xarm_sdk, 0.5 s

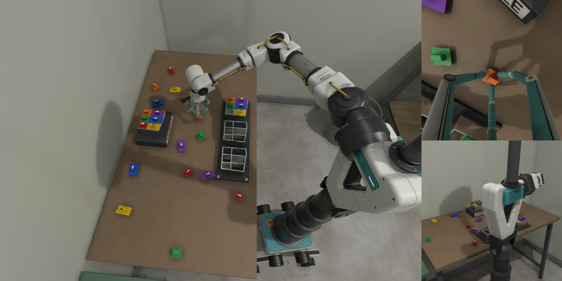R 477 -589 887, 0 0 -100, -11 -99 0, 31, tips 0 -22 200, 19 11 199, -19 11 199. Base. Camera 503 196 1946, -6 -50 -86, -99 12 0
arm.set_servo_cartesian([476.7, -588.7, 886.6, -179.8, 0.2, -6.2])
arm.set_gripper_position(153)
arm.move_thumb(0.0, -22.3, 199.6)
arm.move_index(19.3, 11.0, 199.4)
arm.move_middle(-18.9, 11.0, 199.2)
base.move(0.0, 0.0, 0.0)

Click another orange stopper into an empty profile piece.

arm.set_servo_cartesian([475.0, -587.8, 886.0, -179.8, 0.1, -6.2])
arm.set_gripper_position(94)
arm.move_thumb(0.0, -14.6, 199.6)
arm.move_index(13.4, 8.0, 199.4)
arm.move_middle(-13.1, 8.1, 199.2)
base.move(0.0, -0.1, 0.0)
